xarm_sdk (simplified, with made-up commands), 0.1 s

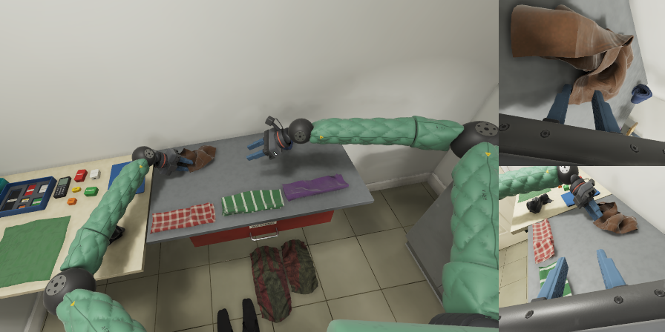R 807 2 945, 29 82 -49, 94 -34 0, 45. L 976 265 788, 17 -69 -71, 17 -69 71, 33. Base. Camera 145 148 1645, 64 -13 -75, -28 -96 -7
right.set_servo_cartesian([807.3, 2.5, 945.2, 179.5, -60.6, 70.8])
right.set_gripper_position(346)
left.set_servo_cartesian([976.0, 264.9, 787.9, 135.0, -0.2, 14.1])
left.set_gripper_position(252)
base.move(0.0, 0.0, 0.0)

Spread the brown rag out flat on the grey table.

right.set_servo_cartesian([807.4, 2.6, 945.2, 179.6, -60.6, 70.8])
left.set_servo_cartesian([976.9, 260.8, 788.0, 135.0, -0.2, 14.1])
